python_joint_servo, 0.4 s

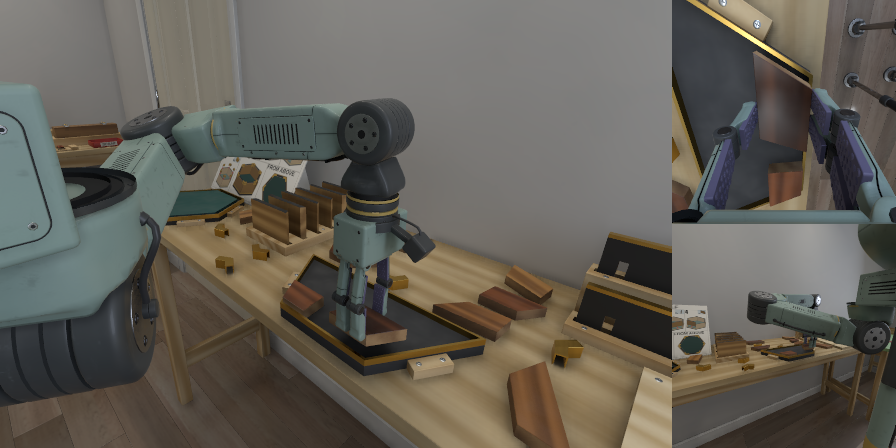R joints -55 100 71 136 69 96 12, 529 -80 75, 0 0 -100, -99 10 0, 49. Torso joints 579. Camera 175 -309 377, 72 58 -38, 63 -78 2
arm.servo_j([-0.961, 1.751, 1.234, 2.369, 1.207, 1.673, 0.217])
arm.gripper.move(0.049)
torso.move(0.579)

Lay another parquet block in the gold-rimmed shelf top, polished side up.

arm.servo_j([-0.959, 1.746, 1.251, 2.374, 1.222, 1.665, 0.211])
arm.gripper.move(0.044)
